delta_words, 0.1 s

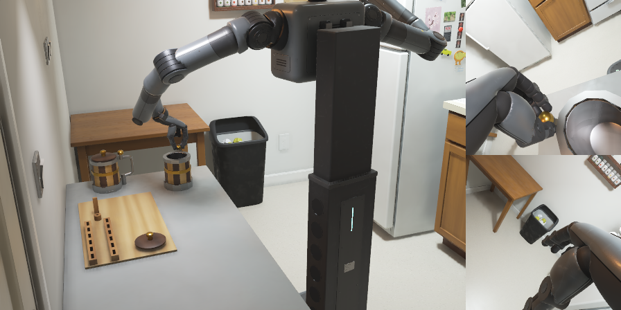R 530 260 2214, 0 100 0, -49 0 87, 96, tips 17 -13 122, 29 106 123, 6 107 125, -18 107 121. L -236 636 1879, 0 100 1, -79 0 -62, 15, tips 17 -30 123, 25 -61 125, 6 -63 124, -13 -40 63. Base. Camera 1603, -1 34 94, 100 3 0

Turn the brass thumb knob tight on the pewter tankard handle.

R left 1 away 1 L left 1 away 1 cw 16 close 15t501488496i499508498m500505498r500500497 B500500500
